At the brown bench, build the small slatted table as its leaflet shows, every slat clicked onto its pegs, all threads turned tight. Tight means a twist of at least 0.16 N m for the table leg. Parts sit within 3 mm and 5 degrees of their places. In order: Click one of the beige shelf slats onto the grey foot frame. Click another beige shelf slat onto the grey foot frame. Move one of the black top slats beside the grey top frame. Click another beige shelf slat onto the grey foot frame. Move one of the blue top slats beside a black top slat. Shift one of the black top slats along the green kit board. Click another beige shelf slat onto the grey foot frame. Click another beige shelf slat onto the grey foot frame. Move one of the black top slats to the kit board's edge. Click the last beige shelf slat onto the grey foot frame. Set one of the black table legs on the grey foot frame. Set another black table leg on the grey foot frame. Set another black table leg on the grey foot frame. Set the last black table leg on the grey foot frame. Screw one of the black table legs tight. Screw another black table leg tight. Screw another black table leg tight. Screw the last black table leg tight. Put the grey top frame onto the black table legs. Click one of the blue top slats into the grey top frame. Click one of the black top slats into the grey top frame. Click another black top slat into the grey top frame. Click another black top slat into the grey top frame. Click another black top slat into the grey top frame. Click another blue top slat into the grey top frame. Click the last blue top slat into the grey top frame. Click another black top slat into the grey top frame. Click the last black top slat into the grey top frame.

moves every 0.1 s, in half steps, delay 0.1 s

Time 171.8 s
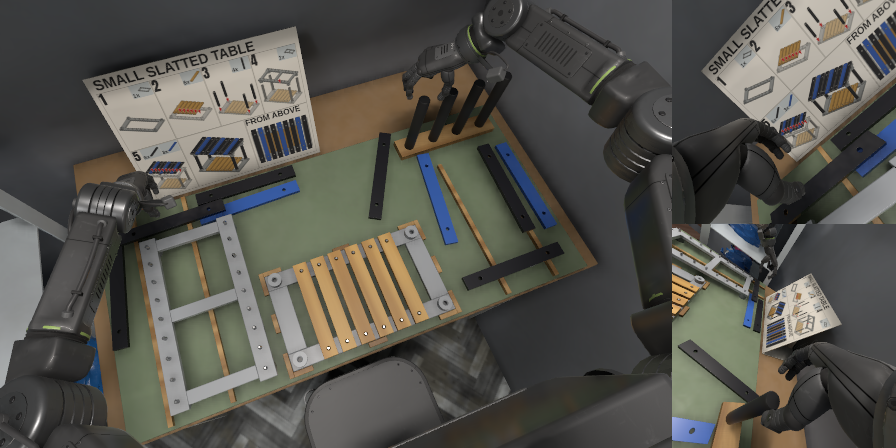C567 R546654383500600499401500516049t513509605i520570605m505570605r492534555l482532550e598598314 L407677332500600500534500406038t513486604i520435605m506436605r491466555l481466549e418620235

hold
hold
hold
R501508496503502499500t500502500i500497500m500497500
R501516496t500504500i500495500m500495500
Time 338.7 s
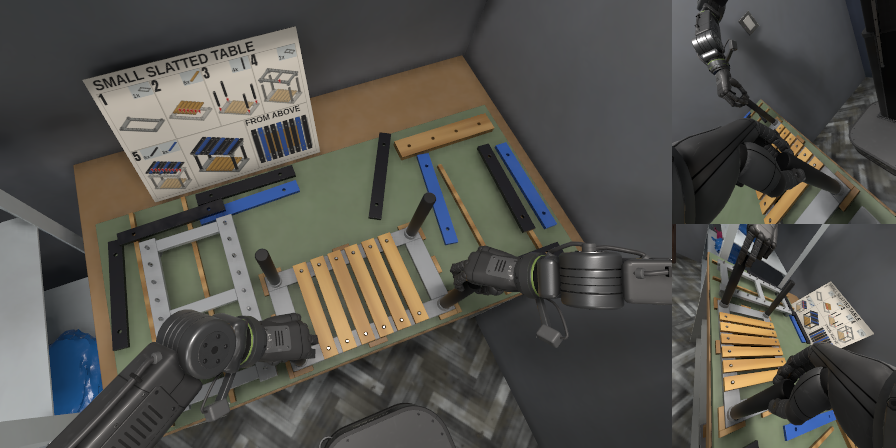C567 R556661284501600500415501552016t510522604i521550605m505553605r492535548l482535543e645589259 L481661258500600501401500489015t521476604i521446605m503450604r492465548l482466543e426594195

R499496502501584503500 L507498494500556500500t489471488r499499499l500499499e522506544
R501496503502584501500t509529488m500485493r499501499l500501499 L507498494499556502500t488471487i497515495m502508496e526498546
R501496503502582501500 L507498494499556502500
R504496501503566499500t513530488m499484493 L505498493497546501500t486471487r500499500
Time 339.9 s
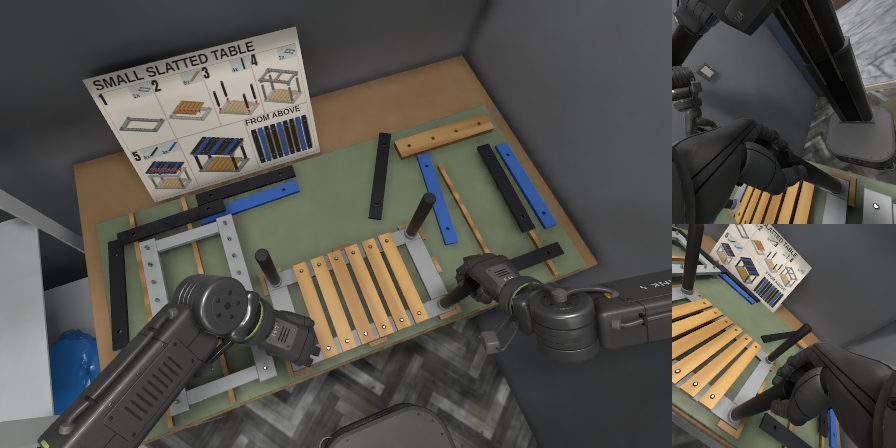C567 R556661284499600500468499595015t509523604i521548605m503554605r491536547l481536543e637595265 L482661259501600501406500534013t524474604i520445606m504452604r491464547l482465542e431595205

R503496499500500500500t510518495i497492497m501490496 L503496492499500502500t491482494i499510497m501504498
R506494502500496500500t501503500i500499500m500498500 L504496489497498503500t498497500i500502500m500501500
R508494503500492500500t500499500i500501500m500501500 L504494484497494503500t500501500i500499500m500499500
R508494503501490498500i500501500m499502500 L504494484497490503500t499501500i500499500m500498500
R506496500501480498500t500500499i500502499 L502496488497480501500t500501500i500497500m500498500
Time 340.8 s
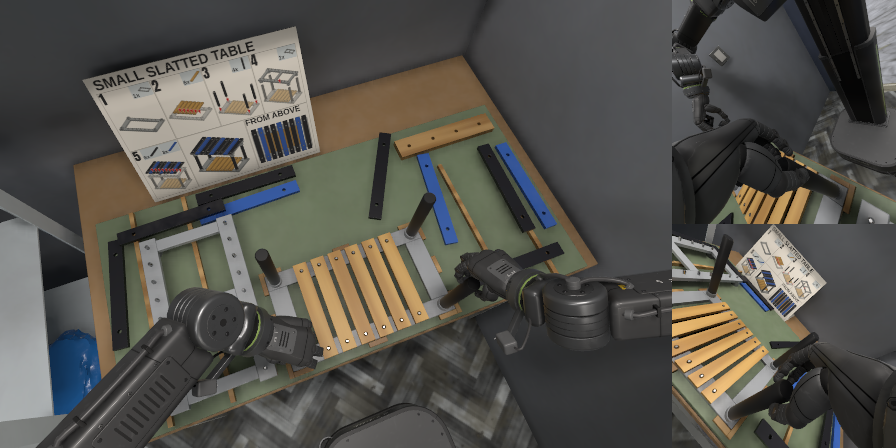C567 R556661285500600500446500584025t509518604i521554605m503558605r491536547l481535543e642594262 L482661257499600499401499513023t524479604i520441606m504446604r491464547l482465543e429595200

R501496498501444503500l501498504 L501498498501450498500t493500500m501498501l501501505
R499496497501472503500i499500500r500500503l501499503 Lt496500500r500500503
Rt501501500r500500502 Lm501500500r500500502l501501503
Rr500500502l500500501 Lt498500500r500500502
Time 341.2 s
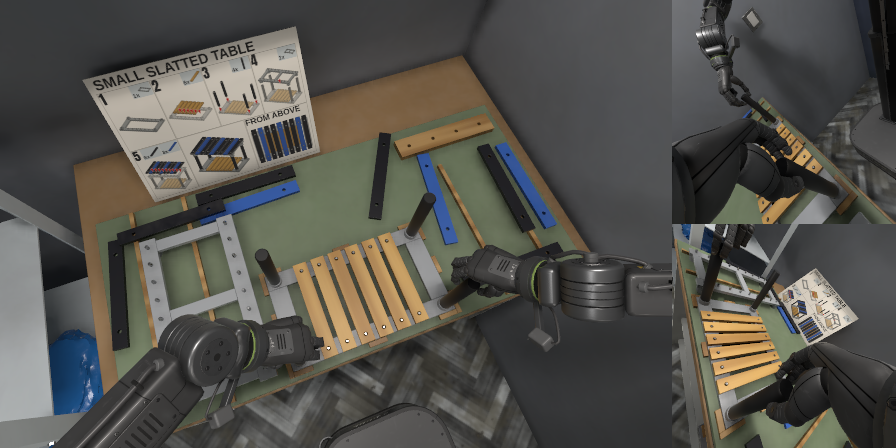C567 R557661285500600500420500559029t512518605i520560605m505559605r491534553l482533548e645592259 L482661257500600499402500480029t514481605i520440606m505440605r492466553l482467548e426593194

Rl500500501 Ll500500501
Rt500499500i500502500m501502500l500500501 Lt499501500i500499500m500498500
R501496498500494500500t500493500i500507500m501507500e496500500 L501494498502494501500t499507500i500494500m500493500e500490500
R501490498500486500500i500507500m500507500l500500501e500484500 L498490499502486501500t499508500i500493500m500493500
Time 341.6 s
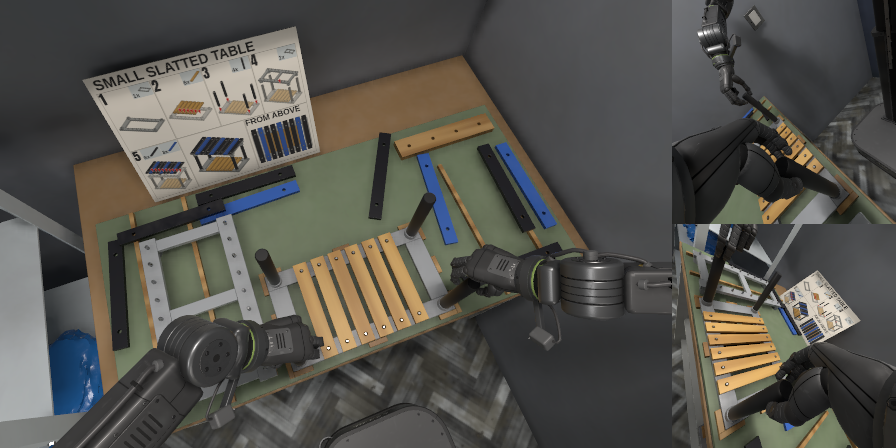C567 R556661285500600500419500559029t512518605i520560605m505560605r491534555l482533549e645592259 L482661257500600499402500480030t513482605i520440606m505440605r492466555l482467550e426593194

R503490499498462499500m500505500e498484499 L498488499502468501500t500506500
R501492496498436499500e497484501 L498492499500450500500t500502500
R501498496500416500500e492496505 L501496498500434500500
R499496497501408503500 L501496498500430500500
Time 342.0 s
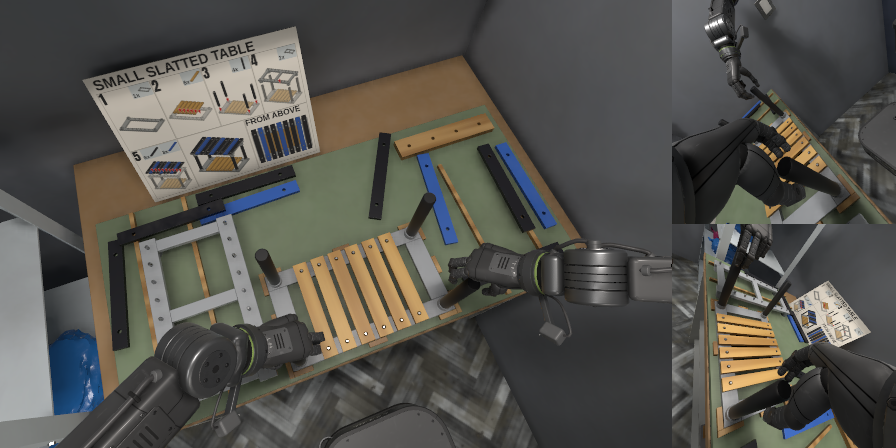C567 R557660285501600499410501543042t512512605i520567605m505567605r491534555l482533550e646590258 L482659258499600500406499465043t512489605i520433606m505433605r492466555l482467550e425590192

R498474499501428503500 L501474498503446499500e491482471
R499446497 L501448498
R500426496499482502500 L501428498
R500424496 L501426496
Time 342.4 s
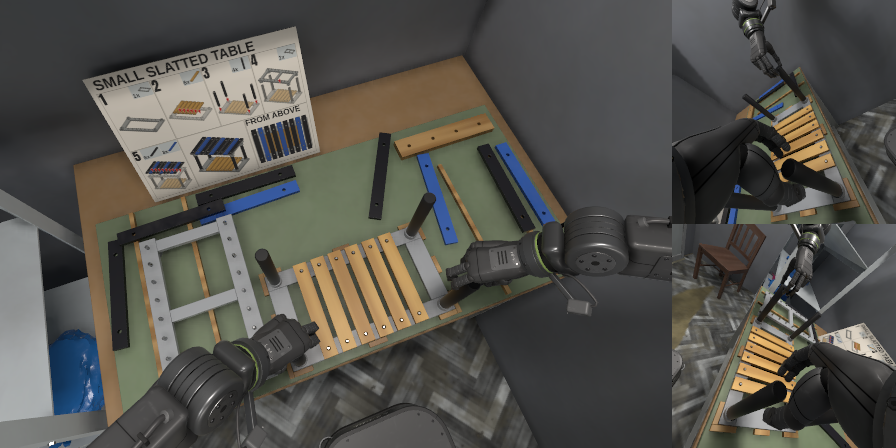C567 R557657285500600500400500503042t512512605i520567605m505567605r491534555l482533550e644589259 L482656258500600500422500437043t512489605i520433606m505433605r492466555l482467550e424586187

R499442496 L501444496
R501468498500500500500 L501468496
hold
hold
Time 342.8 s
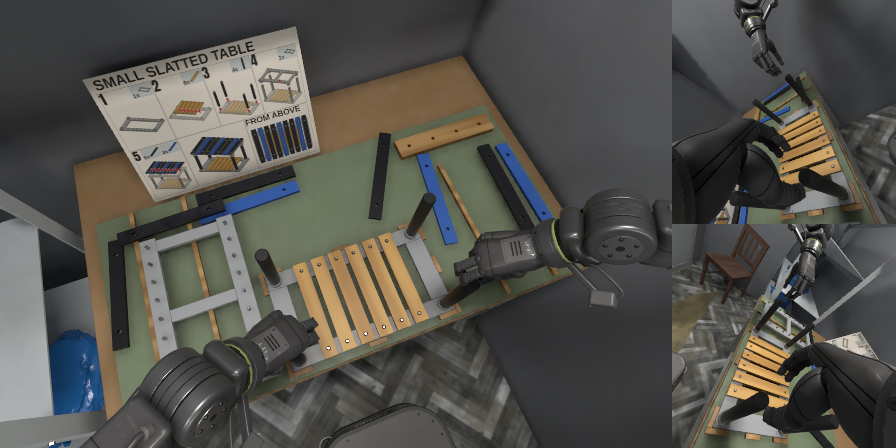C567 R556646285500600500400500500042t512512605i520567605m505567605r491534555l482533550e646586258 L482646258500600501423500436043t512489605i520433606m505433605r492466555l482467550e423584184

hold
hold
B502500500
B509500500
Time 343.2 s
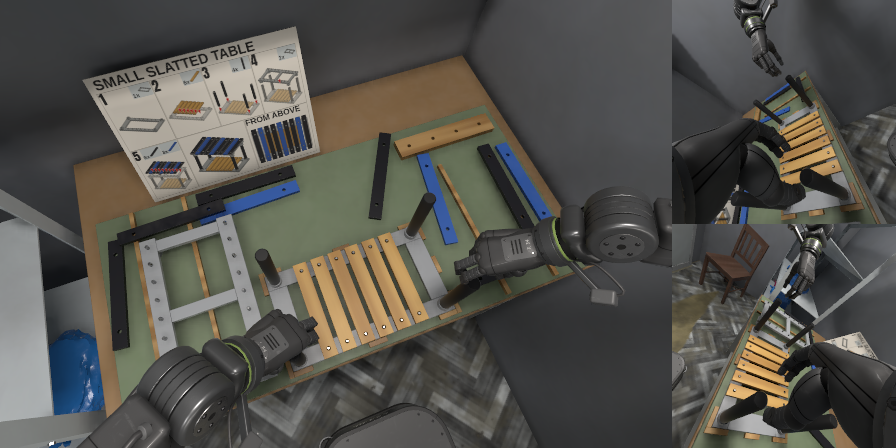C567 R556646285500600500400500500042t512512605i520567605m505567605r491534555l482533550e646586258 L482646258500600501423500436043t512489605i520433606m505433605r492466555l482467550e423583184

B520500500
B531500500
B541500500
B548500500
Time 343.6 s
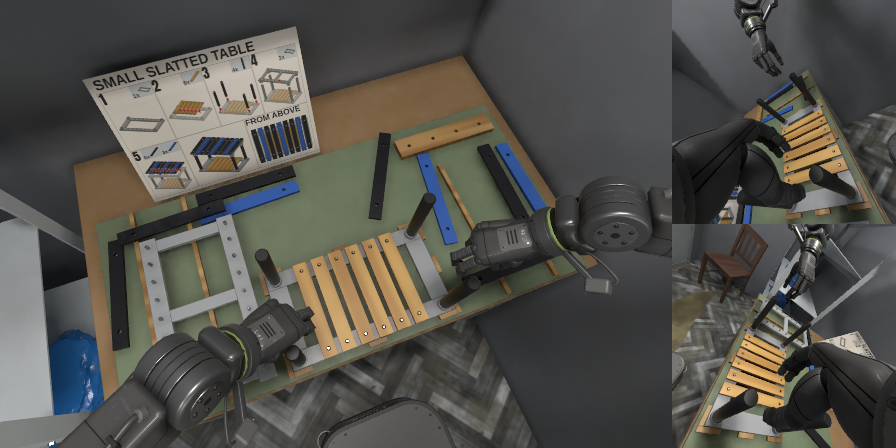C567 R554646290500600500400500500042t512512605i520567605m505567605r491534555l482533550e643586265 L480646263500600501423500436043t512489605i520433606m505433605r492466555l482467550e421584191

B551500500
B551500499
B548500499
L503496492 B542500500
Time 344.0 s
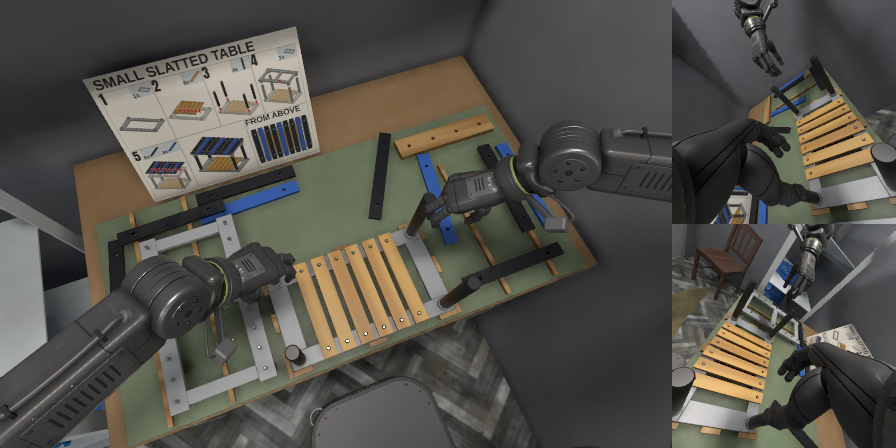C567 R547647311500600499400500500042t512512605i520567605m505567605r491534555l482533550e637586283 L472646284500600500423500436043t512489605i520433606m505433605r492466555l482467550e414584210

B532500500
B522500500
hold
hold
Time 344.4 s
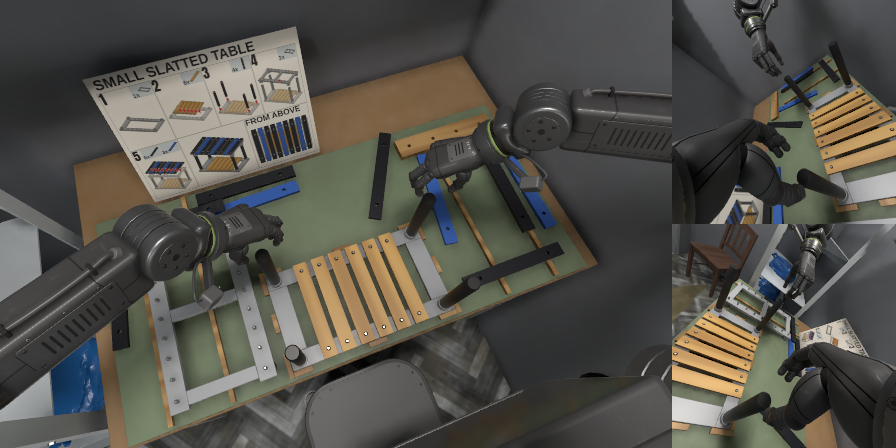C567 R542647325500600499400500501042t512512605i520567605m505567605r491534555l482533550e632586296 L467646298500600500423500436043t512489605i520433606m505433605r492466555l482467550e409583223

hold
hold
hold
hold
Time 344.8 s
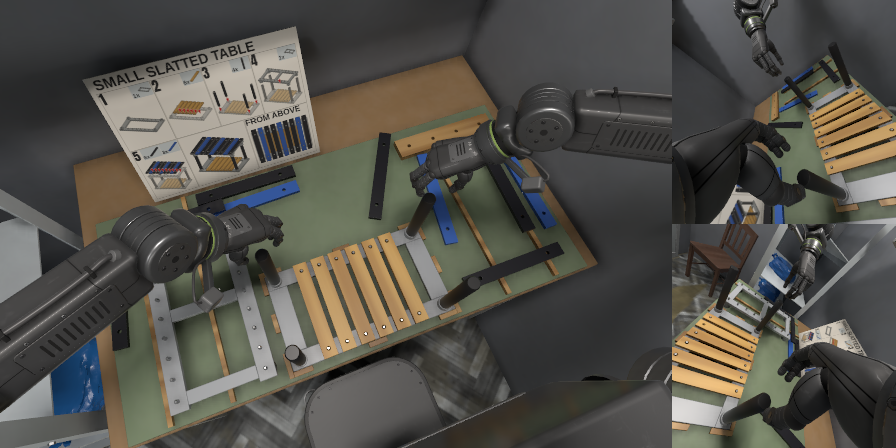C567 R543646323500600500400500500042t512512605i520567605m505567605r491534555l482533550e632586297 L468646296500600501423500437043t512489605i520433606m505433605r492466555l482467550e409583223

hold
hold
hold
hold
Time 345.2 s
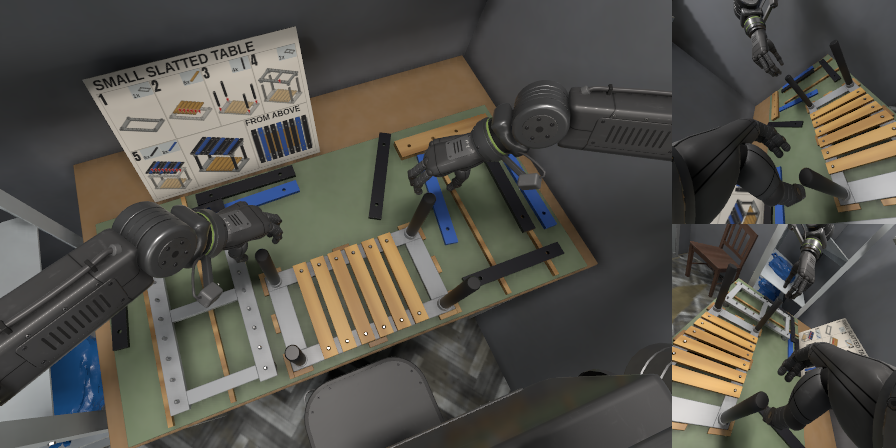C567 R542646325500600499400500500042t512512605i520567605m505567605r491534555l482533550e632586297 L467646298500600500423500436043t512489605i520433606m505433605r492466555l482467550e409583224

hold
hold
R504480501500504500500t500501500i500499500m500499500 L494500498500496500500t500502500i500498500m500498500
R510462502500512500500 L488498493500492500500t500503500i500497500m500496500
